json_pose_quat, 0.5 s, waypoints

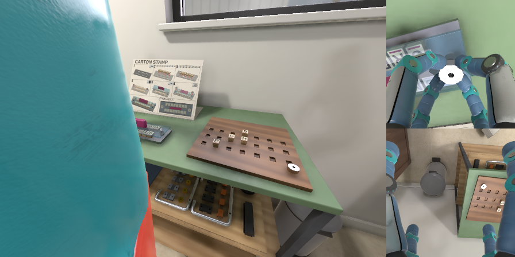R 450 -107 410, -1 0 -100, 0 100 0, 126, tips 0 -73 123, 72 0 123, 0 72 123, -72 0 123. L 77 681 47, 0 -1 -100, -95 32 -1, 19, tips 0 16 123, 15 0 122, 0 -17 122, -17 0 123. Base. Head 60 30. Camera 121 79 289, 43 75 -50, 87 -50 0
{"right": {"position": [0.450, -0.107, 0.410], "rotation": [0.003, 0.000, -1.000, 0.000], "gripper": 0.126, "thumb": [0.000, -0.073, 0.123], "index": [0.072, 0.000, 0.123], "middle": [0.000, 0.072, 0.123], "ring": [-0.072, 0.000, 0.123]}, "left": {"position": [0.077, 0.681, 0.047], "rotation": [0.002, 0.584, -0.812, 0.005], "gripper": 0.019, "thumb": [0.000, 0.016, 0.123], "index": [0.015, 0.000, 0.122], "middle": [0.000, -0.017, 0.122], "ring": [-0.017, 0.000, 0.123]}, "base": [0.000, 0.000, 0.000], "head": [1.046, 0.524]}

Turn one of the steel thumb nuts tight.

{"right": {"position": [0.450, -0.109, 0.410], "rotation": [0.001, 0.000, -1.000, 0.000]}, "left": {"position": [0.077, 0.681, 0.048], "rotation": [-0.003, 0.511, -0.860, 0.006], "gripper": 0.004, "thumb": [0.000, -0.004, 0.109], "index": [-0.012, 0.000, 0.103], "middle": [0.000, 0.012, 0.102], "ring": [0.014, 0.000, 0.101]}, "base": [0.000, 0.000, -0.001], "head": [1.041, 0.523]}
